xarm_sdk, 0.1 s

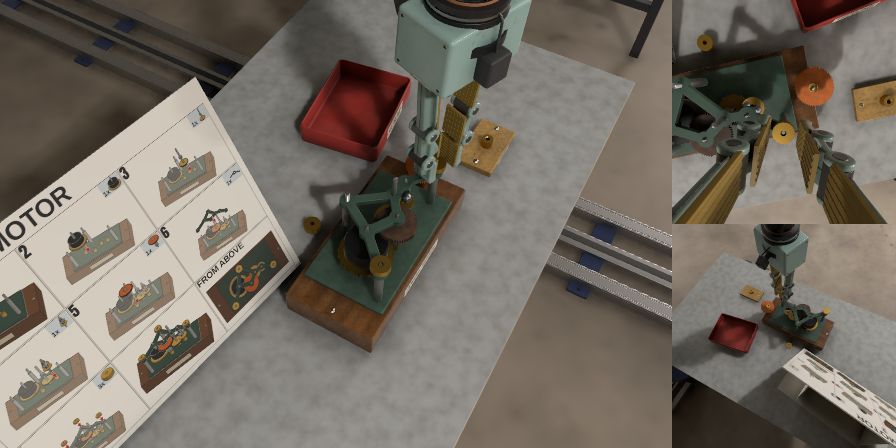R 722 381 145, 0 0 -100, -94 35 0, 32. Camera 1309 573 834, -50 -30 -81, -51 86 0
arm.set_servo_cartesian([721.7, 381.1, 144.6, 179.9, 0.0, -110.4])
arm.set_gripper_position(154)

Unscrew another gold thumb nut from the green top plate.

arm.set_servo_cartesian([721.9, 380.9, 144.6, 179.9, 0.0, -126.4])
arm.set_gripper_position(92)
